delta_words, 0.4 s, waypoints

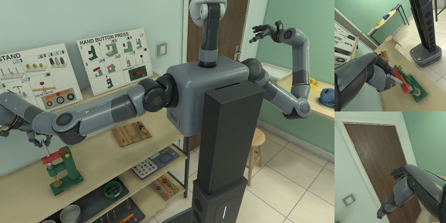R 472 309 1239, -76 42 49, 40 -29 87, 96, tips 17 -13 122, 29 106 123, 6 107 125, -18 107 121. L -562 651 746, -1 100 1, -82 0 -57, 8, tips 16 -33 123, 25 -59 125, 6 -56 124, -14 -43 57. Base. Camera 946, -1 54 84, 100 1 0

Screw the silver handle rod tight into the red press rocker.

R right 2 near 2 tipaway 0 L right 2 near 1 tipaway 0 open 8t500504499i500495500m500495500r500501500 B500500500
